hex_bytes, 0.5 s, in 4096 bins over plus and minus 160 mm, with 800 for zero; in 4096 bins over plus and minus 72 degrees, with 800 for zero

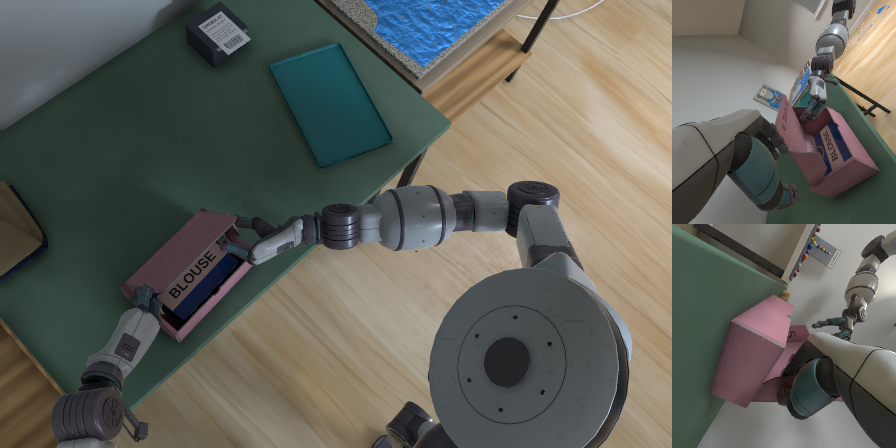R -83 1391 588, -87 7 49, -49 -8 -87, 0, tips 21 52 150, 29 69 153, 6 71 153. L -237 1291 342, -26 82 51, -51 33 -79, 55, tips 22 -20 153, 30 -96 155, 6 -95 155. Base. Camera 1509, 11 91 39, 99 -11 0

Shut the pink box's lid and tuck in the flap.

800800800800800800FFF80080080080080080080080080062662A76B5AD95461F894800800800800800800800800800800800800
